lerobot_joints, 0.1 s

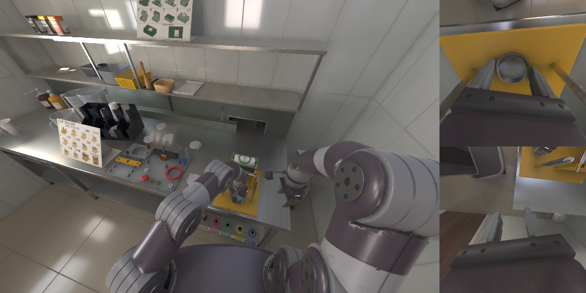R joints 16 -9 27 121 0 42 74, 311 -259 317, -1 1 -100, 100 0 -1, 48. L joints -37 64 20 62 0 34 6, 450 -103 49, 0 0 -100, 51 86 0, 72. Torso joints 851. Base. Camera 25 -2 882, 72 0 -69, 0 -100 0
{"right_j1.pos": 15.5, "right_j2.pos": -9.3, "right_j3.pos": 27.3, "right_j4.pos": 120.8, "right_j5.pos": 0.2, "right_j6.pos": 41.7, "right_j7.pos": 74.2, "right_grip.pos": 51, "left_j1.pos": -36.9, "left_j2.pos": 63.9, "left_j3.pos": 19.9, "left_j4.pos": 61.9, "left_j5.pos": -0.3, "left_j6.pos": 34.3, "left_j7.pos": 6.4, "left_grip.pos": 77, "t1.pos": 851.5, "forward.pos": 0.0, "left.pos": 0.0, "turn_left.pos": 0.0}

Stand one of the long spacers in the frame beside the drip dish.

{"right_j1.pos": 15.5, "right_j2.pos": -9.4, "right_j3.pos": 27.3, "right_j4.pos": 120.9, "right_j5.pos": 0.2, "right_j6.pos": 41.7, "right_j7.pos": 74.2, "right_grip.pos": 51, "left_j1.pos": -36.9, "left_j2.pos": 59.2, "left_j3.pos": 20.4, "left_j4.pos": 65.2, "left_j5.pos": -0.3, "left_j6.pos": 35.3, "left_j7.pos": 6.4, "left_grip.pos": 77, "t1.pos": 851.6, "forward.pos": -0.1, "left.pos": -0.1, "turn_left.pos": 0.0}
